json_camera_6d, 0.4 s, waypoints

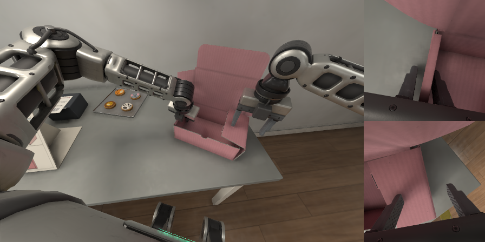R 217 18 399, 0 67 74, 91 31 -29, 78. L 10 -14 549, 3 31 95, 89 42 -17, 25. Base. Head 15 48. Camera 420, 0 -68 -74
{"right": {"position": [0.217, 0.018, 0.399], "rotation": [0.424, -0.671, 0.608, 0.906, 0.313, -0.287], "gripper": 0.078}, "left": {"position": [0.010, -0.014, 0.549], "rotation": [0.448, -0.854, 0.266, 0.893, 0.416, -0.169], "gripper": 0.025}, "base": [0.000, 0.000, 0.000], "head": [0.258, 0.830]}

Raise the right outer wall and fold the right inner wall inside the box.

{"right": {"position": [0.199, 0.026, 0.428], "rotation": [0.420, -0.745, 0.519, 0.906, 0.312, -0.285], "gripper": 0.062}, "left": {"position": [0.010, -0.010, 0.555], "rotation": [0.445, -0.858, 0.258, 0.895, 0.417, -0.157], "gripper": 0.025}, "base": [0.000, 0.000, 0.000], "head": [0.257, 0.829]}
